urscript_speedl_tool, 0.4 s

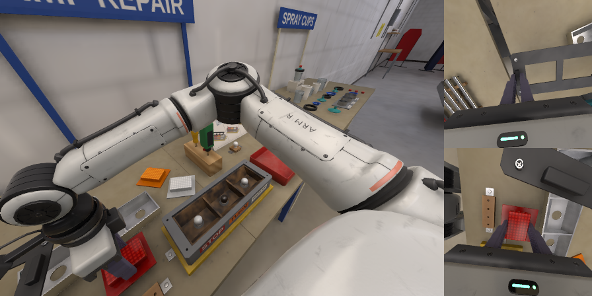R -229 421 119, 0 100 0, -68 0 73, 55. L -606 310 -104, 0 100 0, 85 0 53, 11. Base. Camera 475, 0 61 80, 100 0 0

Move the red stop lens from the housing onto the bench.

speedl(in_tool([0.003, 0.001, 0.021, 0.00, 0.00, 0.00]), a=5) # right
rq_move(157) # right
speedl(in_tool([0.000, 0.000, 0.000, 0.00, 0.00, 0.00]), a=5) # left
rq_move(255) # left
set_base([0.000, 0.000, 0.000])
